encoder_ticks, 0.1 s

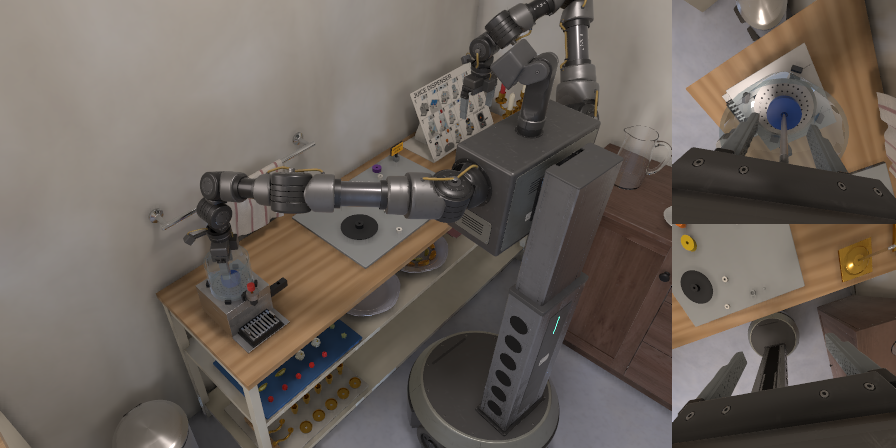R joints 149 29 -121 132 -56 38 -169, 373 -199 1176, 0 0 -100, 0 -100 0, 110. L joints 103 56 -133 47 -70 27 -42, 503 686 938, 0 0 -100, 81 -58 0, 67. Torso joints 756. Base. Camera -608 1101 2094, 60 -44 -66, -62 -79 -4
3746,2374,672,3556,1414,2482,129,110,3223,2687,531,2588,1249,2354,1566,67,756,0,0,2048

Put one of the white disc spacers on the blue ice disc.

3746,2375,672,3556,1413,2482,129,110,3291,2681,514,2584,1186,2358,1537,67,756,0,0,2048
